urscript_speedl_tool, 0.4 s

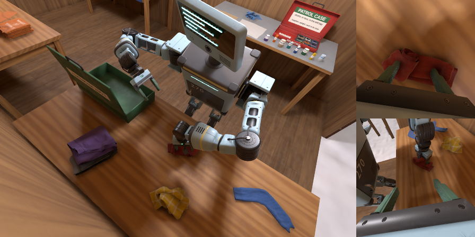R -66 692 656, 63 64 -44, -59 3 -81, 90. L 140 911 437, 21 98 -1, -98 21 6, 80. Base. Camera 941, 9 81 58, 99 -11 0

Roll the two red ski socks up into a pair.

speedl(in_tool([0.000, 0.000, 0.000, 0.00, 0.00, 0.00]), a=5) # right
rq_move(46) # right
speedl(in_tool([0.001, 0.017, -0.002, -0.08, 0.00, 0.00]), a=5) # left
rq_move(34) # left
set_base([0.000, 0.000, 0.000])
